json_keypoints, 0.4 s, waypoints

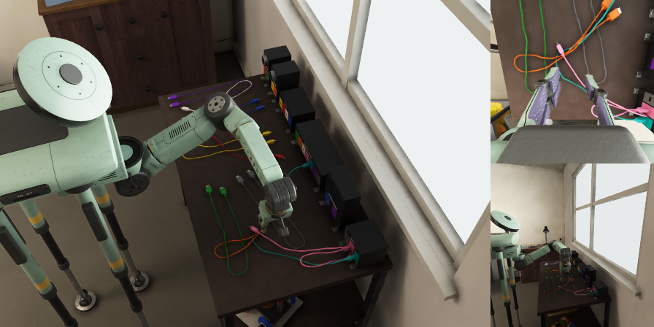R 601 -289 140, 1 26 -97, 100 -4 0, 44. Base. Camera 276 -1103 1483, 19 61 -77, 95 -33 -3
{"arm": {"points": [599.7, -320.5, 255.4, 569.5, -287.8, 139.5, 633.2, -290.6, 139.6]}, "base": [0.0, 0.0, 0.000]}

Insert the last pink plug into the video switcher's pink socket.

{"arm": {"points": [592.9, -266.5, 206.9, 551.7, -250.6, 90.9, 609.8, -224.6, 91.2]}, "base": [0.1, -0.1, 0.000]}
